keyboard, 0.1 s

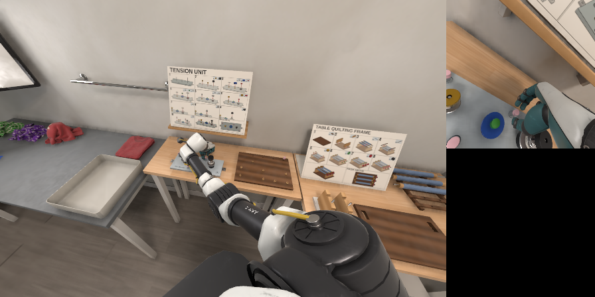R -98 632 626, 0 100 0, 27 0 96, 22, tips 15 28 125, 24 66 126, 7 65 125, -10 41 66, -21 39 60. Base. Head -37 41. Camera 1483, 1 67 74, 100 -1 0

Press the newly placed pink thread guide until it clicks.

> f3 w1 x12
